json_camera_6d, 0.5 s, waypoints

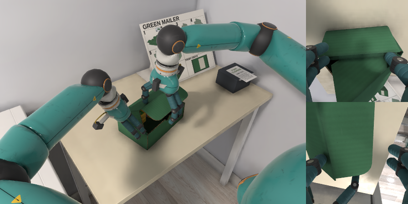R 20 21 700, -10 72 68, 77 50 -41, 96, tips 0 -57 145, 12 56 147, -12 56 147. L -77 73 739, 26 50 83, -68 -51 53, 88, tips 0 53 146, 12 -51 147, -12 -52 146. Base. Camera 617, 2 -77 -64
{"right": {"position": [0.020, 0.021, 0.700], "rotation": [0.633, -0.482, 0.606, 0.767, 0.496, -0.407], "gripper": 0.096, "thumb": [0.000, -0.057, 0.145], "index": [0.012, 0.056, 0.147], "middle": [-0.012, 0.056, 0.147]}, "left": {"position": [-0.077, 0.073, 0.739], "rotation": [-0.689, 0.695, -0.207, -0.677, -0.515, 0.525], "gripper": 0.088, "thumb": [0.000, 0.053, 0.146], "index": [0.012, -0.051, 0.147], "middle": [-0.012, -0.052, 0.146]}, "base": [0.000, 0.000, 0.000]}

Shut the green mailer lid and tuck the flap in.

{"right": {"position": [0.004, 0.012, 0.710], "rotation": [0.633, -0.483, 0.605, 0.767, 0.288, -0.573], "gripper": 0.096, "thumb": [0.000, -0.057, 0.146], "index": [0.012, 0.056, 0.147], "middle": [-0.012, 0.056, 0.147]}, "left": {"position": [-0.076, 0.081, 0.745], "rotation": [-0.692, 0.689, -0.217, -0.675, -0.511, 0.532], "gripper": 0.091, "thumb": [0.000, 0.054, 0.146], "index": [0.012, -0.052, 0.147], "middle": [-0.012, -0.057, 0.147]}, "base": [0.000, 0.000, 0.000]}
